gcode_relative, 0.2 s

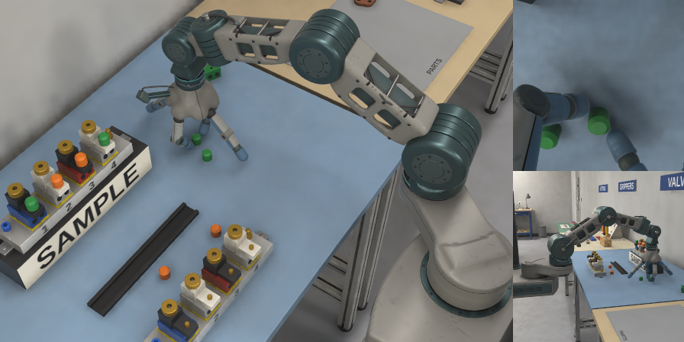R 686 -29 22, 0 0 -100, 1 -100 0, 30, tips 0 -25 158, 124 0 138, 0 24 157, -124 0 138. Base. Camera -19 742 1149, 37 -52 -77, -82 -57 0

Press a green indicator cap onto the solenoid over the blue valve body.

G91 G1 X0.0 Y0.0 Z0.0 A0.0 B0.0 C0.0 S19.7
M100 (thumb) 0.0 3.0 0.0
M100 (middle) 0.0 -2.1 0.5
